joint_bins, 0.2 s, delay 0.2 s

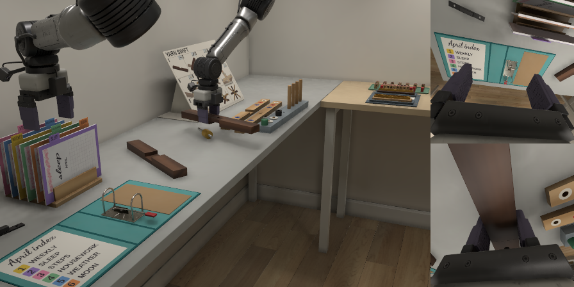R joints 37 47 -99 101 36 -56 91, 289 -243 66, 0 0 -100, -28 -96 0, 44. L joints -12 61 -11 113 54 -81 25, 330 448 239, 0 0 -100, 0 -100 0, 94. Torso joints 751. Base. Camera -456 1215 518, 42 -85 -32, -90 -44 -2

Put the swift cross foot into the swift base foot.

133 111 121 127 128 119 113 92 128 129 129 129 129 128 128 255 127 128 128 128
